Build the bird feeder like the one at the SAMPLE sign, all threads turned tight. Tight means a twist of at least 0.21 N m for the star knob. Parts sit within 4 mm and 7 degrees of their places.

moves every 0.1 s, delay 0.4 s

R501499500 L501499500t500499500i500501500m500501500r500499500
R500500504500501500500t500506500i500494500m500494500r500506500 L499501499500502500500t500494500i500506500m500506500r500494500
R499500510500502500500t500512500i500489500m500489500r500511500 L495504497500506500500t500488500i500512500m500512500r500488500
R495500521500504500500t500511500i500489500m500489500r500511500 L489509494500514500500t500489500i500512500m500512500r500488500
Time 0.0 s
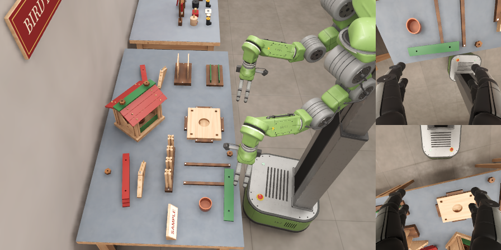C551 R568761519500600500476500403126t518426647i518574647m482574647r482426647e641714537 L554761408500600500524500597126t518574647i518426647m482426647r482574647e621716440

R490500534500508500500t500509499i500490499m500490499r500510499 L482515490500523500500t500491500i500511500m500511500r500489500
R485501546500512500500t500506500i500489500m500489500r500511500 L476519487500533501500t500494500i500511500m500511500r500489500
R482501555500516500500t500505500i500489500m500489500r500511500 L473521486500541501500t500495500i500511500m500511500r500489500
R481501560501519500500t500505500i500488500m500488500r500512500 L473521486499545501500t500495500i500511500m500511500r500489500
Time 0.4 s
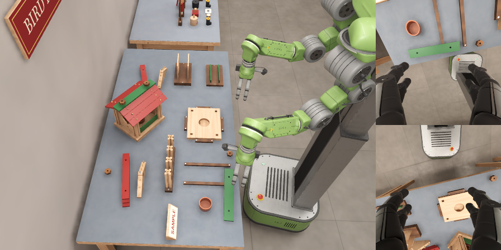C551 R567761522500600500474500403114t518435647i518565647m482565647r482435647e641714537 L552763407501600500531500595114t518565647i518435647m482435647r482565647e620717439

R481501562501521500500t500507500i500489500m500489500r500511500 L474520486499547501500t500493500i500511500m500511500r500489500
R482500563501521501500t500508500i500489500m500489500r500511500 L475521486499548501500t500492500i500504500m500504500r500496500
R482500563501520501500t500508500i500488500m500488500r500512500 L475521486500548501500t500491500i500504500m500504500r500496500
R483500558501517501500t500508500i500488500m500488500r500512500e474493520 L474524486500547501500t500495500i500501500m500501500r500499500e486502493
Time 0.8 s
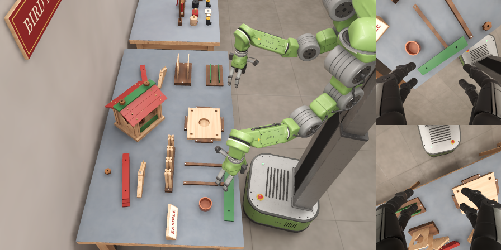C551 R560761543500600499455499411093t518443647i518552647m482552647r482448647e637714540 L541772401501600501574499567092t518556647i518448647m482448647r482552647e610722435

R485500549501514500500t500509500i500488500m500488500r500512500 L473528486499545501500t500497500i500513499m500513499r500487499
R490500537501509500500t500509500i500488500m500488500r500512500 L476530487499539500500t500501500i500502500m500502500r500498500
R494499523501505501500t500511500i500488500m500488500r500512500 L481530490499530501500t500500499i500501500m500501500r500499500
R498499511t500512500i500489500m500489500r500511500 L489525494500518501500t500497500i500495500m500495500r500505500
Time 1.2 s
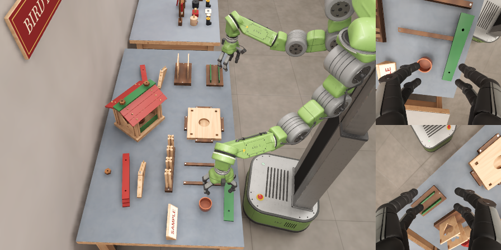C551 R552762570500600499430499428070t518453647i518539647m482539647r482461647e626714547 L529781395500600501600500501075t518547647i518455647m482455647r482545647e599725429

R501499504t500512500i500494500m500494500r500506500 L497517497500508501500
Rt500512500i500496500m500496500r500504500 L501508499499503501500i500498500
Rt500503499i500494498m500494498r500506498 L502503501499501501500t500499500
Rt500510497i500482494m500482494r500518494
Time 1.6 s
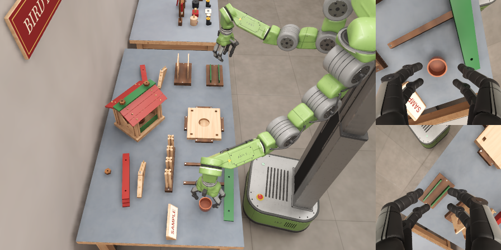C551 R547762584500600499422499437044t518465647i518525647m482525647r482475647e618711554 L519795390501600500587499451070t518546647i518460647m482460647r482540647e588724424

Rt500504500i500500501m500500501r500499500
Rt500507499i500494498m500494498r500506498
Rt500500502i500509503m500509503r500491503e499499500 Le500505500
R501499500t500499501i500506501m500506501
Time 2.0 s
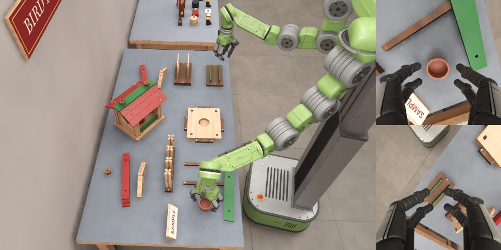C551 R548762584500600500422500437025t518476646i518517646m482517646r482483646e618712554 L519798389500600500585500447069t518543647i518458647m482458647r482542646e587724423

L501498500
L501499500
L501502500
L501506501
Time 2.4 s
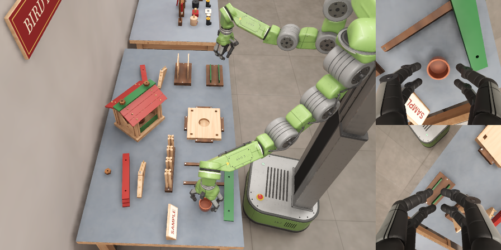C551 R548762584500600500422500437016t518482646i518514646m482514646r482486645e618711554 L518798389500600500585500447069t518543647i518457647m482457646r482542646e587725423

L501509501
L501511501
L500509500
L501506500
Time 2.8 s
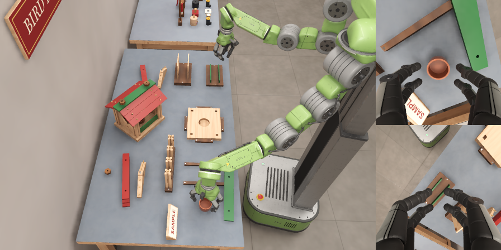C551 R548762584500600500422500437022t518481647i518519646m482519646r482481647e618711554 L518799389500600500585500447069t518543647i518457647m482457646r482542646e587726423

L501502500
hold
L501499501
hold
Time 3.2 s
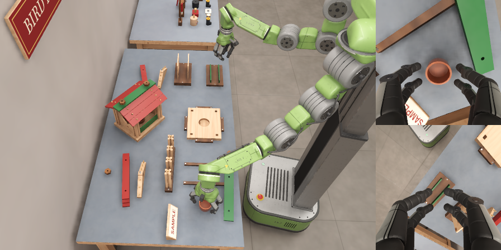C551 R547762584500600500422500437022t518481647i518519646m482519646r482481647e618711554 L518804389500600500585500447069t518543647i518457647m482457646r482542646e586726423

hold
hold
L502499501
L502498501
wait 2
Lm500501500r500499500
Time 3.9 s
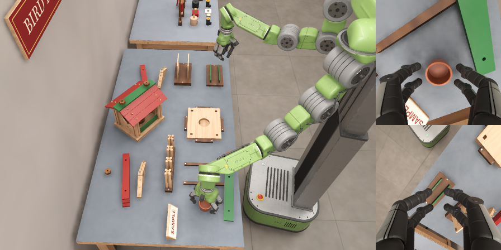C551 R547762584500600500422500437022t518481647i518519646m482519646r482481647e618711554 L518804389500600500585500447069t518543647i518457647m482457646r482542646e586726423

Lt500495500i500505500m500505500r500495500
hold
Lt500495500i500505500m500505500r500495500
Lt500495500i500505500m500505500r500495500
Lt500495500i500505500m500505500r500495500
Lt500495500i500505500m500505500r500495500
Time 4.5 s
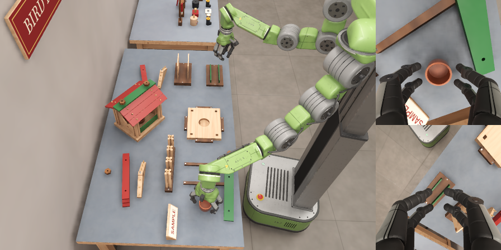C551 R548762584500600500422500437022t518481647i518519646m482519646r482481647e618711554 L518804389500600500585500447067t518542647i518458647m482459647r482541647e586726423

Lt500495500i500505500m500505500r500495500
Lt500495500i500505500m500505500r500495500
Lt500494500i500505500m500505500r500495500
Lt500494500i500505500m500505500r500495500
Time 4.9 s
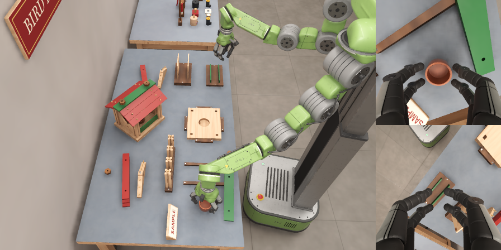C551 R547762584500600500422500437022t518481647i518519646m482519646r482481647e618711554 L518804389500600500585500447054t518535647i518464647m482465647r482535647e586726423

Lt500499500i500501500m500501500r500495500
Lt500496499i500506499m500506499r500495499
Lt500489497i500516496m500515496r500487496
Lt500484495i500523493m500522493r500480494
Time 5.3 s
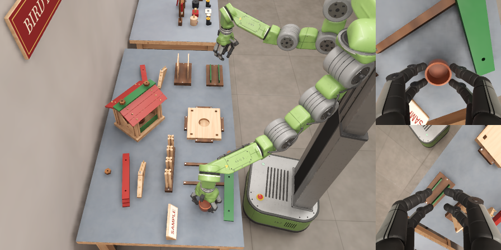C551 R547762584500600500422500437022t518481647i518519646m482519646r482481647e618711554 L518804389500600500585500447043t518529647i518469647m482470647r482530647e586726423

Lt500487496i500518495m500517495r500484495
Lr500485496
hold
hold
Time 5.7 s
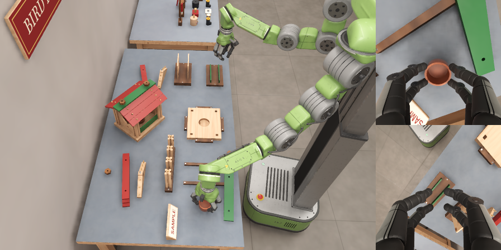C551 R548762584500600500422500437022t518481647i518519646m482519646r482481647e618711554 L518804389500600500585500447041t519528647i518471647m482471647r482528647e586726423

L501496500
L502491501
L504484504
L506478510500502500500
L511474519500504500500i500518495m500517495r500484495
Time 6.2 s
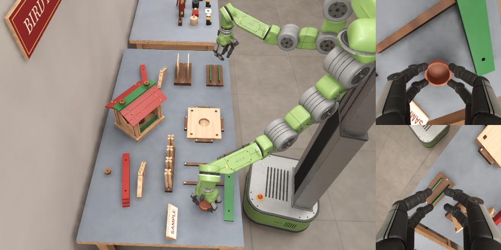C551 R547762584500600500422500437022t518481647i518519646m482519646r482481647e618711554 L518804389500600500585500447039t519527647i518472647m482472646r482527646e586726423

L517472528500505500500t499486495i500520493m500520494r500482494
L522474537500507500500t499484494i500523492m500522493r500479493
L524477541500508500500t499483495i500524492m500523493r500478493
L523482538501507499500
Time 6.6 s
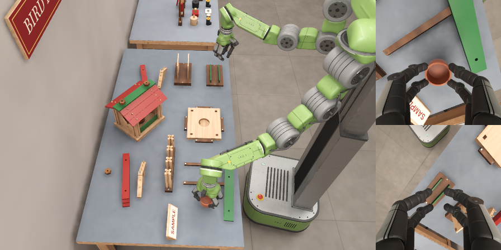C551 R547762584500600500422500437022t518481647i518519646m482519646r482481647e618711554 L520797392500600500584500445039t519527647i518472647m482472646r482527646e589727425

L519487531501506499500
L513492521501504499500
L507495512
L503497505
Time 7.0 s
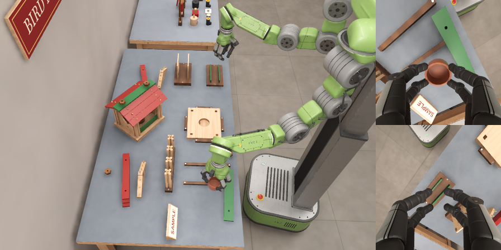C551 R548762585500600500422500437022t518481647i518519646m482519646r482481647e618711554 L529786408499600499578500437038t519527646i518472646m482472646r482526646e601730433

hold
L501500500
hold
hold
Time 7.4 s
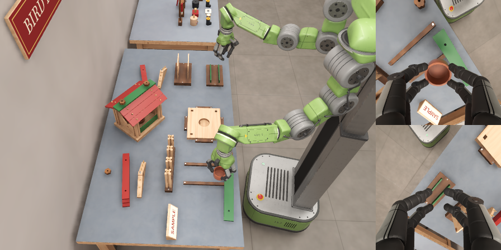C551 R548762585500600500422500437022t518481647i518519646m482519646r482481647e618711554 L534783416500600500575500434038t519527646i518472646m482472646r482526646e608730437

hold
B503503498
B512512494
B523523488
B530531484
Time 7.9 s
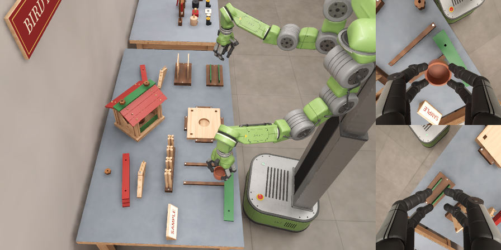C551 R548762584500600500422500437022t518481647i518519646m482519646r482481647e618711554 L534783416500600500575500434038t519527646i518472646m482472646r482526646e608730437

B532533484
B528529487
B518518491
hold
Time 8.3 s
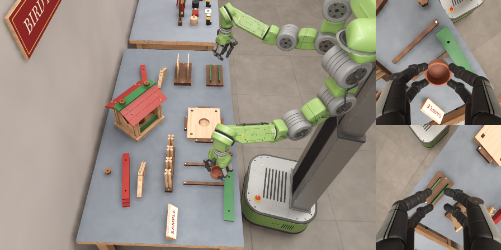C551 R545762584499600499421499438022t518481647i518519646m482519646r482481647e613711552 L528781416499600500574500432038t519527646i518472646m482472646r482526646e600730435

hold
hold
hold
hold
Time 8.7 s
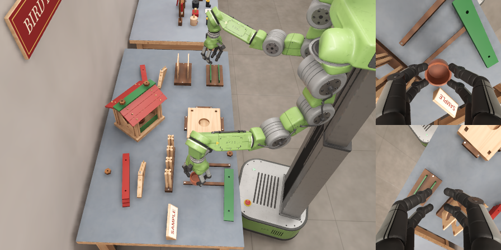C551 R530763577501600500419501442022t518481647i518519646m482519646r482481647e602711544 L507785410501600501571500429038t519527646i518472646m482472646r482526646e584730428

hold
L496503497500501500500
L501499499
hold
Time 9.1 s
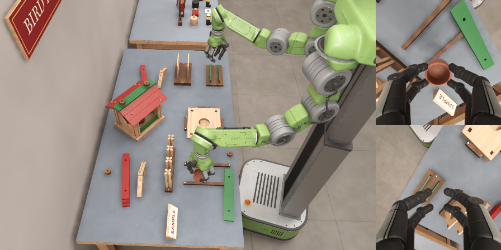C551 R536762580499600499419499442022t518481647i518519646m482519646r482481647e603711545 L512781413499600500571500429038t519527646i518472646m482472646r482526646e585730429

hold
L503498507500501500500
R500500500 L501501513500502500500
L502502524500504500500
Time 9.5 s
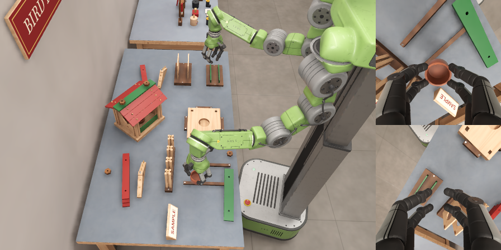C551 R532762578500600500419500442022t518481647i518519646m482519646r482481647e602711545 L509784411500600500570500429038t519527646i518472646m482472646r482526646e585730429

L504502537500507500500
L506502549500511500500
L509502556500513500500
L510502559501515500500
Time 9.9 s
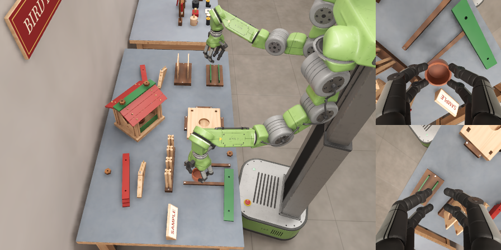C551 R534762579499600500419499442022t518481647i518519646m482519646r482481647e602711545 L511783414500600500569500428038t519527646i518472646m482472646r482526646e585730430

L508502560501517500500
L507503560501518500500
L507503560501518500500
L508503560501518500500
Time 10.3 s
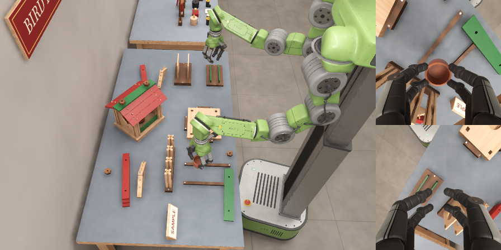C551 R533762579500600500419500442022t518481647i518519646m482519646r482481647e602711545 L513784434500600499558499418038t519527646i518472646m482472646r482526646e590730434

L508503561501518500500
Re499499500 L508504561501517500500e487502519
L508505559501516500500
L507509555501513500500
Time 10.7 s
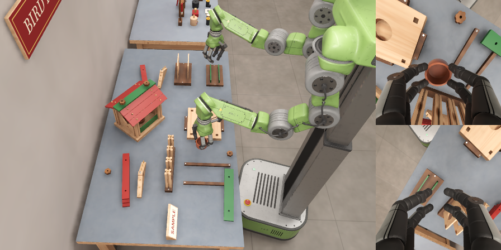C551 R533762579500600500419500442022t518481647i518519646m482519646r482481647e602711545 L516785460499600499535499406038t519527646i518472646m482472646r482526646e590730439

L506512549501511500500
L504516535501508500500
L503517523501505500500
L502514511
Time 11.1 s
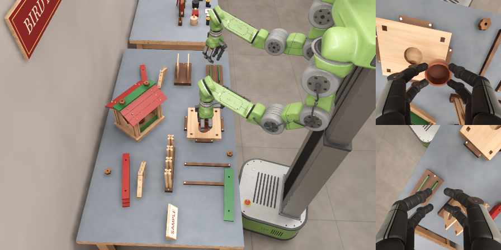C551 R533762579500600500419500442022t518481647i518519646m482519646r482481647e602711545 L520788487499600499510499400038t519527646i518472646m482473646r482526646e586731446

L501510503
hold
L500500499
hold
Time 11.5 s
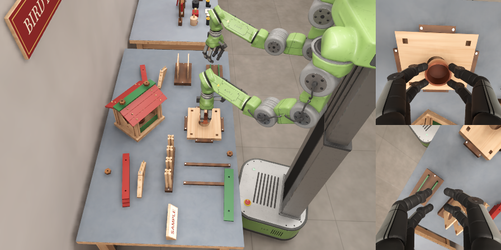C551 R533762579500600500419500442022t518481647i518519646m482519646r482481647e602711545 L522795503500600499497499400038t519527646i518472646m482472646r482526646e582730454

hold
hold
hold
L500500498
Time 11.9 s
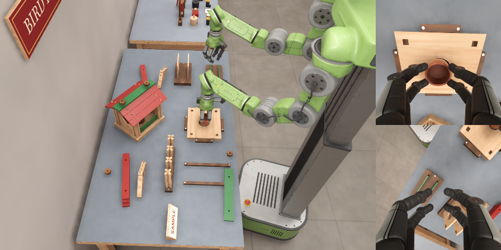C551 R533762579500600500419499442022t518481647i518519646m482519646r482481647e602711545 L522797504499600499497499400038t519527646i518472646m482473646r482526646e581730455

Li501523492m501523492r501479493
L500499498i501523492m501523492r501479493
Li501523492m501523492r501479493
L501499499i501523493m501523493r501479494
Li501523493m501523493r501479494
Li501523493m501523493r501479494
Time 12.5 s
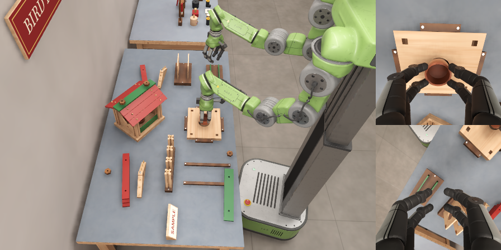C551 R533762579500600500419499442022t518481647i518519646m482519646r482481647e602711545 L522798504499600499497499400038t519527646i518472646m482473646r482526646e581731454

Li501523493m501522493r501478493
Li501523493m501522493r501478493
Li501523493m501523493r501478493
Li501523493m501523493r501479493
Li501523493m501523493r501479493
Li501523493m501523493r501478493
L500501498500500499500i501523493m501522493r501478493
L500502498i501523493m501523493r501478493
L500503498i501523493m501523493r501478493
L501505498i501523493m501523493r501478493
L501505499i501523493m501523493r501478493
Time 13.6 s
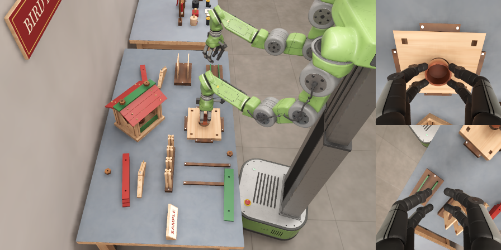C551 R533762579500600500419500442022t518481647i518519646m482519646r482481647e602711545 L521798504499600499497499400038t519527647i518472646m482473646r482527646e581731454

L501505499i501523493m501523493r501478493
L501505499i501523493m501523493r501478493
L501505499i501523493m501523493r501478493
L500505499i501523493m501523493r501478493
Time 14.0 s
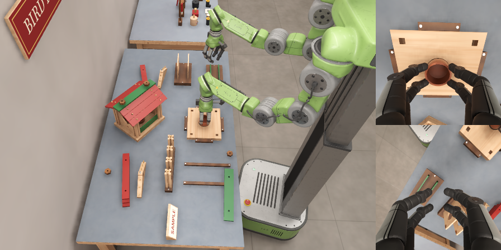C551 R533762579500600500419500442022t518481647i518519646m482519646r482481647e602711545 L521800503500600499497499400038t519527647i518472646m482473646r482527646e581731455

L500504499i502523493m502523493r502478493
L501502500i502523493m502523493r502478493
L501500500i502523493m502523493r502478493
Li502523493m502522493r502478493
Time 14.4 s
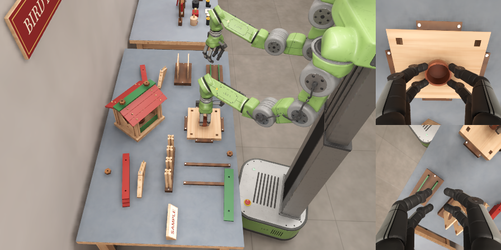C551 R533762579500600500419499442022t518481647i518519646m482519646r482481647e602711545 L521802503500600499497499400038t519527647i518472646m482473646r482527646e581731455

Lt499486495i502519494m502519494r502482494
L501500499t499491497i501512497m501512497r501489497
Lt500497499i500504499m500504499r500496499
Lt501500500i500499500m500499500r500500501
Lt500501500i500499500m500499500r500501500
Lt500502500i500499500m500499500r500501500
Lt499502500i500498500m500498500r500502500
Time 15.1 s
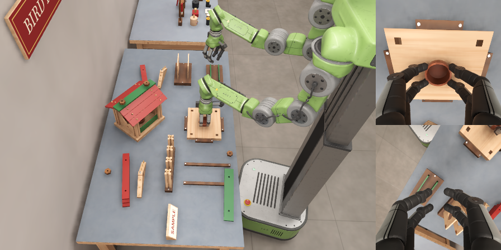C551 R533762579500600500419499442022t518481647i518519646m482519646r482481647e602711545 L521803503500600499497499400040t519528646i518471646m482472646r482528646e580731455

Lt500506500i500495500m500495500r500506500
Lt500506500i500493500m500493500r500508500
Lt500505500i500495500m500495500r500506500
Re499496500 Li500498500r500503500e498492501
L501496499
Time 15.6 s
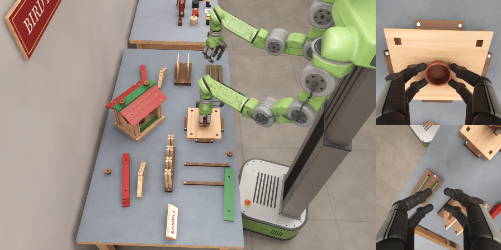C551 R533762579500600500419500442022t518481647i518519646m482519646r482481647e602711545 L521803503500600499497499400045t519530647i518469646m482469646r482530647e580731455

L500493499
L501491499
L501488500
L501490499
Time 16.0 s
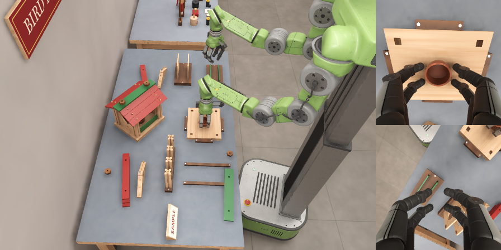C551 R533762579500600500419500442022t518481647i518519646m482519646r482481647e602711545 L521803503500600499497499400056t519536646i518464646m482464646r482536647e580730455

L501493499
L501496499
hold
hold
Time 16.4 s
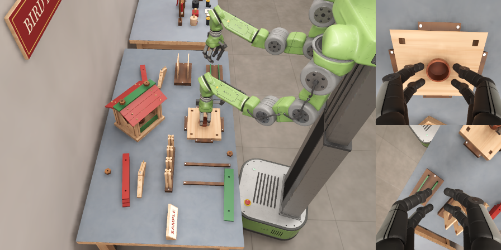C551 R533762579500600500419500442022t518481647i518519646m482519646r482481647e602710545 L521799503500600499497499400056t519536646i518464646m482464646r482536647e581729455

hold
L500493499500501500500t500495500i500505500m500505500r500494500
L498485497500502500500t500489500i500511500m500511500r500489500
L494474491500504500500t500488500i500512500m500511500r500488500
L488464484500507500500t500489500i500512500m500511500r500488500
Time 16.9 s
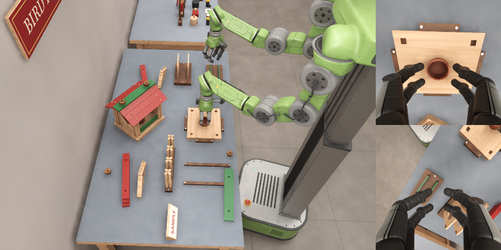C551 R533762579500600500419500442022t518481647i518519646m482519646r482481647e602710545 L521798503500600499497499400056t519536646i518464646m482464646r482536647e581729454

L480459475500512500500t500497499i500504499m500504499r500495499
L472458467500517500500t500492498i500511497m500512497r500488497
L466464459500521499500t500498500i500503500m500503500r500498500
L462471455500523500500t500497499i500504499m500504499r500495499
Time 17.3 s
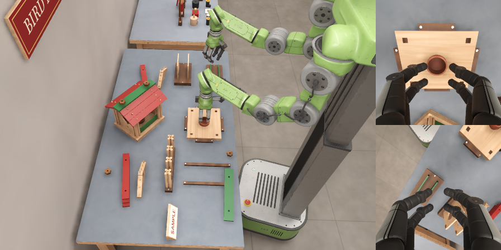C551 R533762579500600500419499442022t518481647i518519646m482519646r482481647e602710545 L520791502500600499493499400038t519526647i518472646m482472646r482527647e580727454

L459476453500524500500t500492498i500511497m500510497r500488496
L459479452499524500500t500501501i500499501m500498501r500502501
L461483453499522501500i500496502
L465489457500519501500
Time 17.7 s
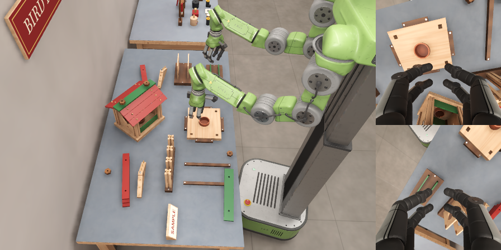C551 R534762579500600500419499442022t518481647i518519646m482519646r482481647e602710545 L508774488500600500470500405020t519518645i518482645m482482645r482517645e575722451

L472498466500513501500r500504501
L480505476499508501500
L490509487499505501500
L497509495
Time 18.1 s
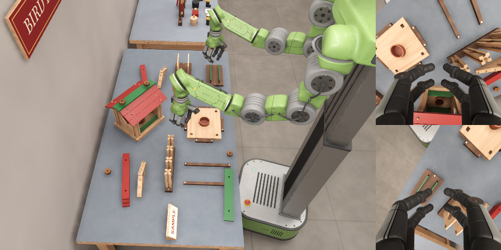C551 R533762579500600500419499442022t518481647i518519646m482519646r482481647e602710545 L490765468500600500438501421018t519518646i518483645m482483645r482516646e562717446

L501506499
Re498499501 Le498505501
hold
hold
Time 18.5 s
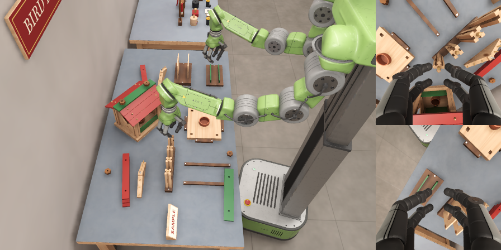C551 R533762579500600500419500442022t518481647i518519646m482519646r482481647e602710545 L480767457500600501427501431023t519520647i518480646m482480646r482520646e555716443

L500502500
L501506501
L502511501
L502515501
